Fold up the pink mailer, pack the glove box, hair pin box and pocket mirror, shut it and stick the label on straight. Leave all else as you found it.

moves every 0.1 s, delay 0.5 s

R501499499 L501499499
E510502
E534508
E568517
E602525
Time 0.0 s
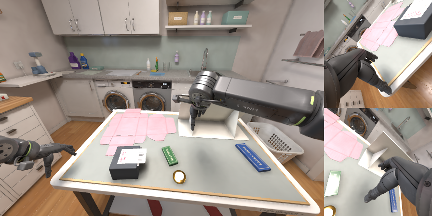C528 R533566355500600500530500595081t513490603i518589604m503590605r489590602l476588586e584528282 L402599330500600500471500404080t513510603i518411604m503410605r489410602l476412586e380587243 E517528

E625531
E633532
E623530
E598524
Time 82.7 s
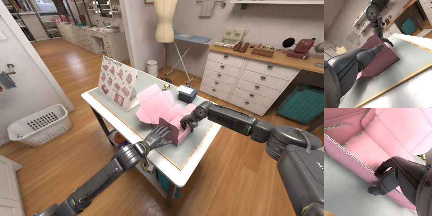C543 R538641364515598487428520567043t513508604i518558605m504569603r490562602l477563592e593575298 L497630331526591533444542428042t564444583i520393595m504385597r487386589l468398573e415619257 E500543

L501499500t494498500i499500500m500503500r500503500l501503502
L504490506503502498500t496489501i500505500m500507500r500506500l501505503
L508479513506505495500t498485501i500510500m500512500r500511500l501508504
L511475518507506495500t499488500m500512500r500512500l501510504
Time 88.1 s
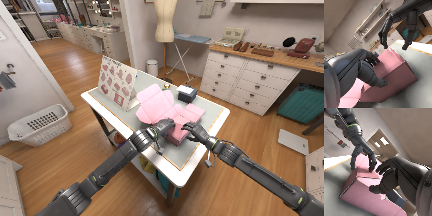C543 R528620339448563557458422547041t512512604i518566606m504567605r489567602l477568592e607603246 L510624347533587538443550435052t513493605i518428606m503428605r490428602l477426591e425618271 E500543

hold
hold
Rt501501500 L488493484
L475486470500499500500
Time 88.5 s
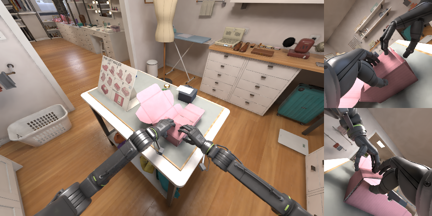C543 R525624341447560559460420545041t512512604i518566606m504567605r489567602l477568592e603607247 L510623347533587538443550435052t513493605i518428606m503429606r490428602l477426591e425618271 E500543

L462486457501500499500m500501500
L454492453502503499500m500499500
L447504457503509497500m500498500
L442513467504514496500
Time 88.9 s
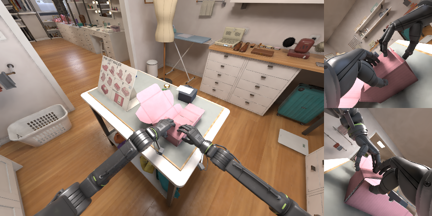C543 R524624341447560559460420545042t512512604i518566606m504567605r490567602l477568592e603607247 L509623346533587538443550435051t513493605i518428606m503429606r490428602l477426591e425618271 E500543

Rt500501500r500498500 L440518485504517495500
L441518503503516495500
R499500500 L449515516502512497500
L458511522501507498500
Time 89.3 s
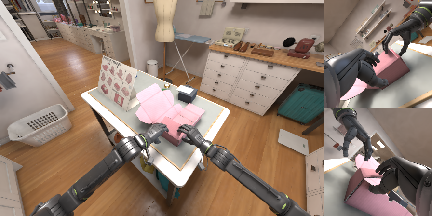C543 R524623341447560560460420545041t513512604i518566606m504567605r490568602l477568592e603607248 L496620333535586539442552437051t513493605i518428606m503429606r490428602l477426591e409616259 E500543

Rr500498499 L467508523500504499500
L471507523500503500500
Rt500502501r500497499 L467508528500503500500e497436546
Rr500497500 L458512534500505500500
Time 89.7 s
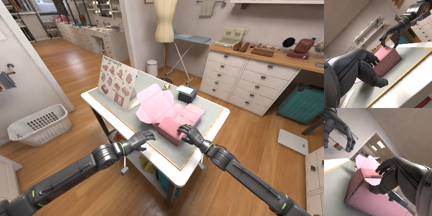C543 R525623341447560560460420545041t513512604i518566606m504567605r490567602l477568592e604607248 L480626331545582534434557450052t513493605i518428606m503428606r490428602l477426591e387595259 E500543

Rt500502500 L452514539500508501500
L449515542499510502500
L462514547499510502500
L483511553499508502500
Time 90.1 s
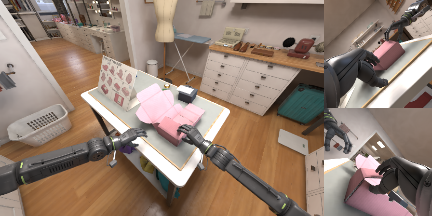C543 R524623341447560560460420545041t513512605i518566606m504567605r490567602l477568592e603607247 L471629338548581533433558454052t513493605i518428606m503428606r490428602l477426591e381575272 E500543

L508508557
Rr499497500 L526505558500503501500
L537504557500502501500
L543503555500502500500
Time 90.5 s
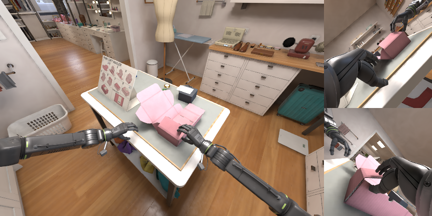C543 R524623341447560560459420545041t512513605i518566606m504567605r490567602l477568592e604607247 L456634352551581529429559460052t513493605i518428606m503428606r490428602l477426591e387563285 E500543

L549501542501505500500
L556500523501509500500
Rr500498500 L557499498501513500500
L554499476500518500500e522505507
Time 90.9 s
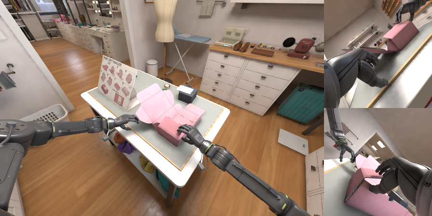C543 R524623341447560560459420545041t512513605i518566606m504567605r489567602l477568592e603607247 L460636370552582525427557464052t513493605i518428606m503428606r490428602l477426591e402566299 E500543

L540498465500518500500
Rt501501499 L524498465500516500500
L513499471501511500500
Rr501498500 L510500477
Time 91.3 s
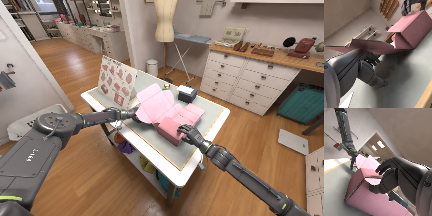C543 R524623341447560559459420545041t512513605i518566606m504567605r489566602l477568592e603607247 L476636380554582520424557470052t513493605i518428606m503428606r490428602l477426591e420571307 E500543

L511500482
L512499485
Rr500498500 L510499489
Rt500500501
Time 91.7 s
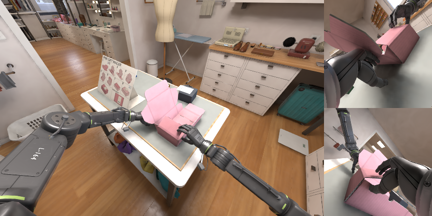C543 R524623341447560560460420545041t513513604i518566606m504567605r489567602l477568592e603607247 L486636370556582511420557484052t513493605i518428606m503428606r490428602l477426591e420570308 E500543

hold
L501499498
Rt500501500
Rr499499500
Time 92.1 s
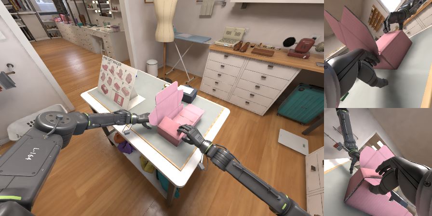C543 R524623341447560560460420545041t513513604i518566606m504567605r490566602l477568592e603607247 L489636365556582510419557486051t513493605i517429606m503428606r490428602l477426591e418569307 E500543

Li501499500
R498504499500501500500 Li501498500
R497509499 Li501498499
R496513500
R496515500r500499499
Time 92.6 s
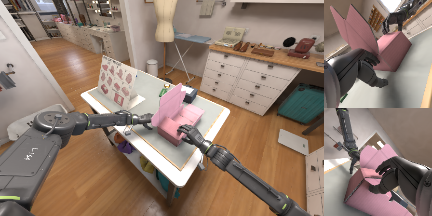C543 R524623341447560560460420545041t513512605i518566606m504567605r490566602l477568592e603607247 L490636364557582510419557486051t513493605i517430606m503428606r490428602l477426591e418569307 E500543

R497515500 Li502497500
R498514500r501499499
R498513500r501498500
R498511500
R499508500m499498499 L500499499500501500500i502497501
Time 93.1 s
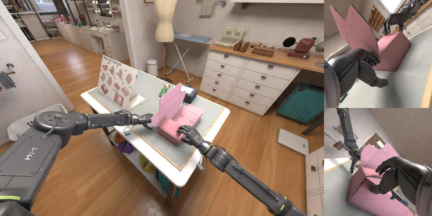C543 R524626341447560560460420545041t512513604i518566606m504567605r489567602l477568592e601609246 L490636364557582510419557486051t513493605i517430605m503428606r490428602l477426591e418569307 E500543

Ri500499499 L497499499i502496501
R499503500m500498500r500501500 L481498499
Rm500498500 L462497497500500500500
Rm500497500 L450496486500496500500
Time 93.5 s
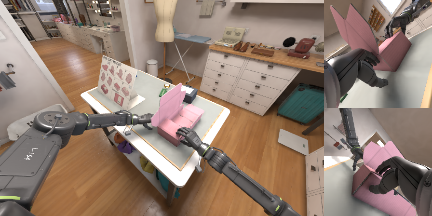C543 R523630341447560560460420545042t512513604i518566606m504568605r490566602l477568592e600610246 L490636364557582510419557486051t513493605i517429605m503428606r490428602l477426591e418569307 E500543

Ri500497500m500497500 L449496470500493500500i499501500
L454496456500491500500i499502500e440485463
Ri500497500 L461494448500489500500i499502500e440487456
Ri500497500 L481490445500485499500e445493451
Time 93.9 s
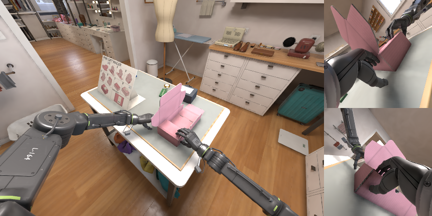C543 R523631341447560560460420545042t513513604i518568605m503567605r490566602l477568592e599611246 L487635364557582509419557487052t513493605i519427606m503428606r490428602l477426591e416569306 E500543

L502487444500482499500
Ri500496501m501497500 L517486451499482499500
L522487460499485500500
L522488469499487500500
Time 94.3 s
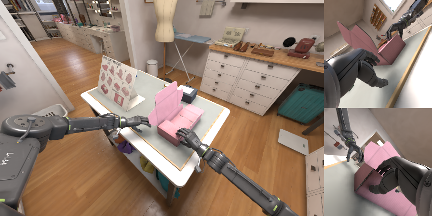C543 R523632341447560560460420545042t512512604i518567605m503567605r490567602l477568592e599611246 L472635356555582514420557481052t513493605i518427606m503428606r490428602l477426591e398565296 E500543

L523489472500489500500
Ri500496499 L526489476500489500500
L527488480499488501500
L528487486499486501500
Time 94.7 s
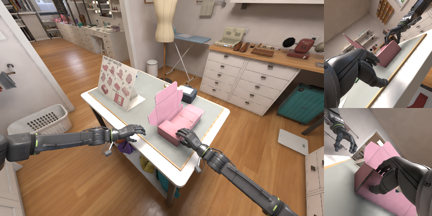C543 R523632341447560560460420545041t512512604i517567606m503566606r490567602l477568592e599611247 L471631340552582525426558466052t513493605i518428606m503428606r490428602l477426591e385568281 E500543

Rm499499499 L533486500498482503500
L541485514497480504500
Rt501501501i501497500 L548486529497481504500
Rm500500499 L551490537497484503500
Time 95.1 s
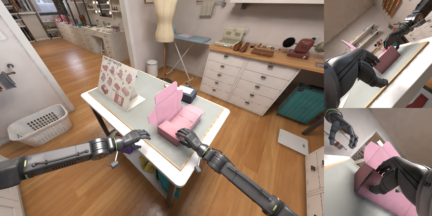C543 R523632341447560560460420545041t512512604i517566606m504565606r490567602l477568592e599611247 L480628331549582530430557457052t513493605i518428606m503428606r490428602l477426591e384586267 E500543

Rm501500500 L550496543498489502500
L547502545
Rt501501500m500500501 L536504536
Ri500496499 L522503522
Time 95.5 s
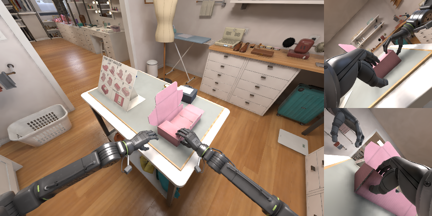C543 R523632342448560560460420545041t512512604i517566605m503565605r490567602l477568592e599611247 L491624332540585535437553443052t513493605i518428606m503428606r490428602l477426591e400608263 E500543

R498501499
Rt501500499i499495499
hold
hold
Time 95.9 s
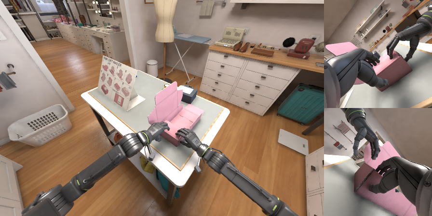C543 R523632342448560560460420545041t513513605i518567605m504566605r490567602l477568592e599611247 L505623345533587537443550435052t513493605i518428606m503428606r490428602l477426591e419615273 E500543

Ri500495500
hold
L498499499
Rt500501500 L498498499
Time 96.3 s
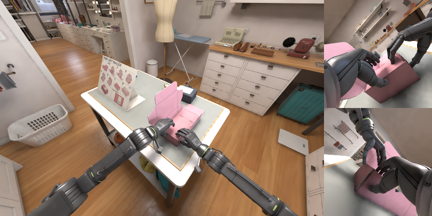C543 R523632341448560560460420545041t513512604i518566605m503566605r490567602l477568592e599611247 L509624348533587537443550435052t513493605i518428606m503428606r490428602l477426591e422615274 E500543

hold
L499499499
Rm500500499
Ri500495500
Rt501501501m500501500
Rt501496501i500500501m500505501r500505500l500505500 L500501500
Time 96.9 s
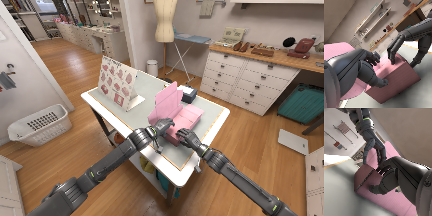C543 R523632341447560560460420545041t513512604i518566605m503566605r490567602l477568592e599611247 L509624348533587538443550435052t513493605i518428606m503428606r490428602l477426591e422615274 E500543

Rt501492500i500504500m500508500r500507500l501506500 L501504500
Rt501491500i500505500m500506500 L501507501500499500500
Ri500505500 L502509502
Rt499498500i500503500l500501500 L502511502
Rt499501500 L501512501
R502493499l500501500 L500514499
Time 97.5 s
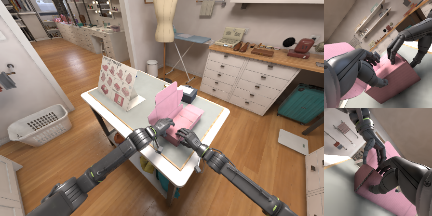C543 R523632341447560560460420545048t513509605i518568606m503570605r490571602l477572592e599611247 L509624348533586538443550435052t513493605i518428606m503428606r490428602l477426591e422615275 E500543

R510475499l500501500 L499514498
R517461502499500499500 L498513497
R521457511495500496500 L499509498
R520465519492499492500
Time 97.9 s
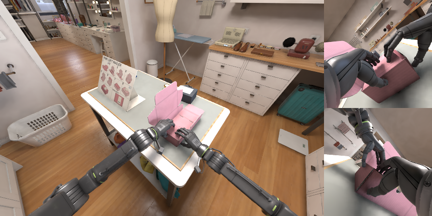C543 R523632341447560560460420545058t513504605i518574606m503574605r490573602l477575592e599611247 L510627349533587538444550434052t513493605i518428606m503428606r490428602l477426591e423616274 E500543

R515478522488498488500 Li499502500m500503499
R512488520485498485500
R510495517483498483500
R509498514483498482500 Lm500503500
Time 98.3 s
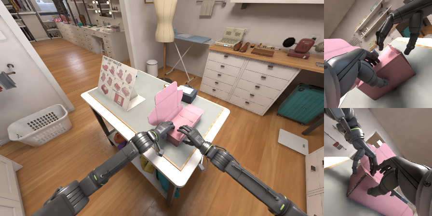C543 R527623342448562559459421546057t513505605i518574606m503573605r490573602l477575592e605605248 L510631349533586538444550434053t513493605i518427606m503426606r490428602l477426591e423617272 E500543

R509500514483498482500 Li500502500
R508500513483498482500
R507500514482498482500 Lm501503500
R506500514482498482500
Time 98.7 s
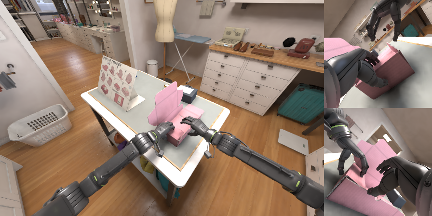C543 R531618348457576548448436556057t513505605i518574606m503573605r490573602l477575592e614588263 L510632349533586538444550434053t513493605i517428606m503427605r490428602l477426591e423617271 E500543

R506500514483498482500 Li500503500m501503500
R505500514483498482500
R504500513483497482500 Li500503500m500503500
R504501513482497483500 Li500502499
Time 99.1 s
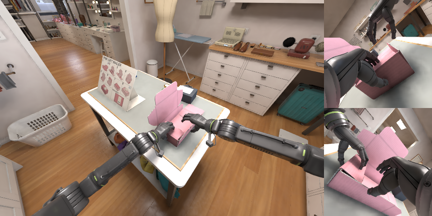C543 R534619353471591531436458565056t513505605i518574606m503573605r490573602l477575592e615569276 L510632349533586538444550434052t513493605i517428605m503428605r490428602l477426591e423617271 E500543

R504501514482497483500 Lm500503499
R502505512484498485500
R500514508489499488500
R499524504493499492500 Li501501500
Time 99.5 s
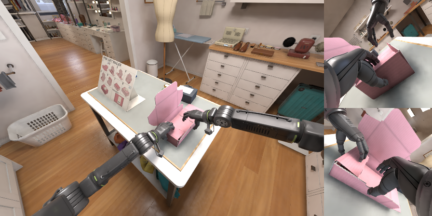C543 R537620357489599512429484569056t513505605i518574606m503573605r490573602l477575592e609558286 L510632349533586538444550434052t513493605i517428605m504428605r490428602l477426591e423617271 E500543

R498532501496500495500
R498535501497500496500 Li500501501m499503500
R497536501498500497500
R497534501498500496500
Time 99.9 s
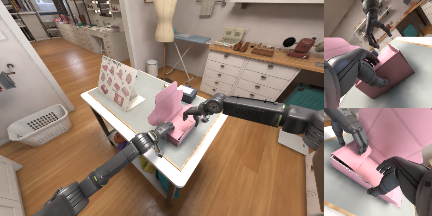C543 R539622360506600494427508568056t513505605i518574606m503573605r490573602l477575592e601555295 L510632348533586538444550434051t513493605i517429604m504428605r490428602l477426591e423617271 E500543

R497530501497500496500
R497524501497500496500
R498515500 Lm500503501
hold
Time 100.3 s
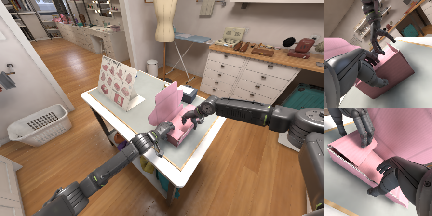C543 R539633361511599489427515567056t513505605i518574606m503573605r490573602l477575592e597560298 L510632348533586538444550434051t513493605i518429605m503428605r490428602l477426591e423617271 E500543

Ri500501500
R500507499 Lm501503500
Rt500502500
Ri501502500m500501500 Lm501503499l500501500
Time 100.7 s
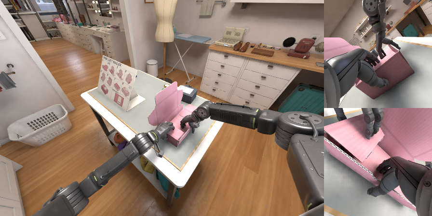C543 R538640362514598487428520566056t512504605i518573605m503573605r490573602l477575592e593564301 L510632349533586538444550434051t513493605i518429605m503429605r490428602l477426591e423617272 E500543

Ri501503500m500502500 L500502501t500496500i500499500m500501499r500505500l500506500
Rt501502500 L500503504499500501500
Rm500503501 L499504504497500502500t500496500r500505500l500506500
Ri500504501 L499504503496500503500t500496500m500500501r500505500l500506500
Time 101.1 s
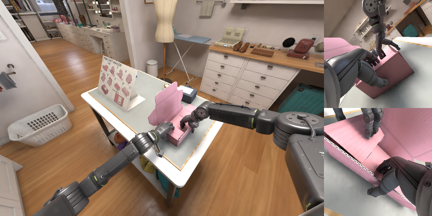C543 R538641363514598487428519566055t512504605i517572605m503572605r490573602l477575592e593564301 L510632349533586538444550434051t513493605i518429605m503429606r490428602l477426591e424617272 E500543

Rt500501500 L498505502495500504500t500493499i500504500m500502500r500501500l500499500
Ri501505501m500503501 L498506501494500506500
Ri501505500 L498506500493500506500t500494499i500505500m500504499r500501500l500498500
L498506500492500506500t499494500m500504500r500502500l500501500
